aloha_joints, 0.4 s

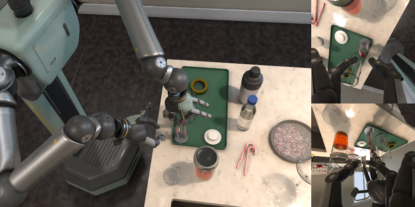R joints 67 54 -49 119 -72 -12 10, 584 -136 223, 49 50 -71, -71 71 1, 24, tips 0 -21 144, 23 100 132, 0 21 146, -23 100 132. L joints 125 -13 -140 68 -46 48 -154, 625 -34 180, 5 4 -100, -86 -50 -7, 26, tips 0 22 145, 23 -103 129, 0 -21 146, -23 -102 129. Torso joints 794. Camera 823 -532 1160, -27 45 -85, 91 40 -7
[2.175, -0.227, -2.447, 1.182, -0.809, 0.838, -2.695, 0.20, 0.000, 0.022, 0.145, 0.023, -0.103, 0.129, 0.000, -0.021, 0.146, -0.023, -0.102, 0.129, 1.175, 0.939, -0.860, 2.075, -1.254, -0.202, 0.183, 0.19, 0.000, -0.021, 0.144, 0.023, 0.100, 0.132, 0.000, 0.021, 0.146, -0.023, 0.100, 0.132, 0.794]

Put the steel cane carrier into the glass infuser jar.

[2.177, -0.221, -2.447, 1.190, -0.809, 0.834, -2.696, 0.20, 0.000, 0.023, 0.145, 0.023, -0.103, 0.129, 0.000, -0.021, 0.146, -0.023, -0.103, 0.129, 1.176, 0.935, -0.862, 2.076, -1.255, -0.206, 0.187, 0.20, 0.000, -0.021, 0.144, 0.023, 0.103, 0.128, 0.000, 0.020, 0.146, -0.023, 0.103, 0.128, 0.794]
